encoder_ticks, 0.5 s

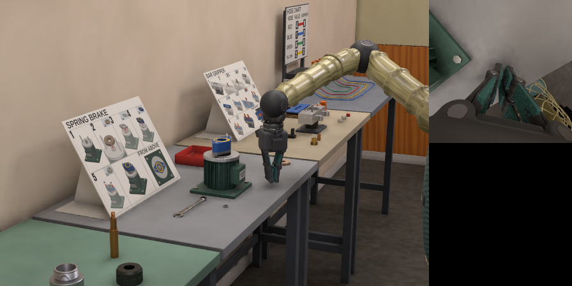R joints 126 51 56 119 -73 -76 -56, 639 -221 33, 0 0 -100, -91 -42 0, 6. Torso joints 490. Camera 413 1890 680, 19 -95 -25, -98 -19 0
3482,2625,2688,3398,1221,1184,1415,6,490

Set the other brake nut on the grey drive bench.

3469,2623,2677,3401,1206,1202,1419,0,489
